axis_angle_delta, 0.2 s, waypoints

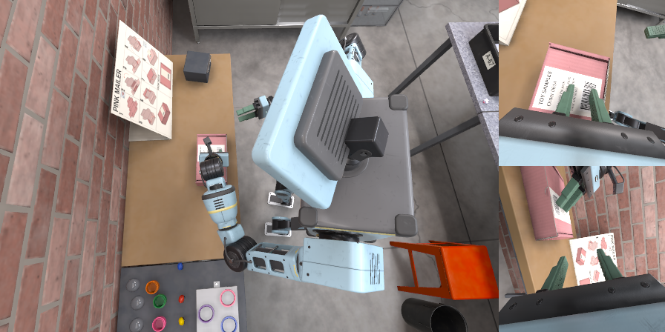R 353 -284 134, 88 44 -14, 12 8 99, 55. L 438 -124 81, 9 -58 -81, -99 -16 0, 29. Base. Camera 309 223 1092, -2 -29 -96, -99 -12 6

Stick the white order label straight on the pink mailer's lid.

right position: 0.1 0.0 0.0
left position: -0.1 0.2 0.1; rotation: 0.62 0.78 0.05 1.0
base: 0.0 0.0 0.0
